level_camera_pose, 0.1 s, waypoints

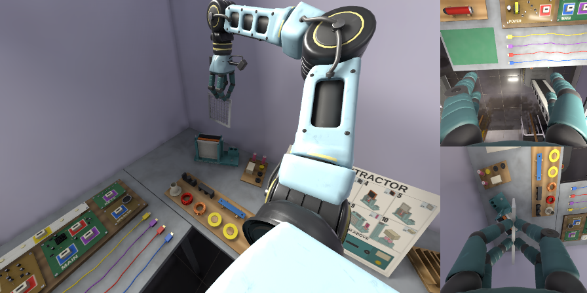R 8 208 541, 0 100 0, -66 0 -75, 0, tips 19 -8 130, 19 8 131, -19 7 131, -19 -9 131. L -508 289 -179, 0 100 0, 62 0 79, 112, tips 19 66 131, 19 -66 131, -19 -66 131, -19 66 131. Base. Head -52 40. Camera 631, 0 64 76, 100 0 0
R502552385500600500434500425000t500500500i500500500m500500500r500500500 L373572205500600500562500579112t500500500i500500500m500500500r500500500 B500500500 E500500

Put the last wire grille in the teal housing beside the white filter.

Rt500514493i500478488m500477487r500524486 B504500544
